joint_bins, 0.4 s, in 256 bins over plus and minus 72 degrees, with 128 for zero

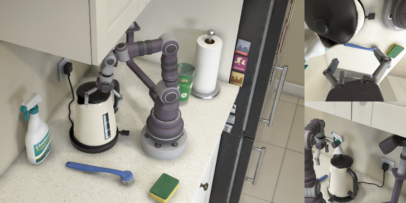R joints 6 -4 -3 107 -3 69 105, 223 -29 234, 13 0 -99, -93 36 -12, 92. Camera 621 1164 1341, -33 -68 -65, -91 40 4

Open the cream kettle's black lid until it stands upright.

122 130 169 123 218 113 53 255
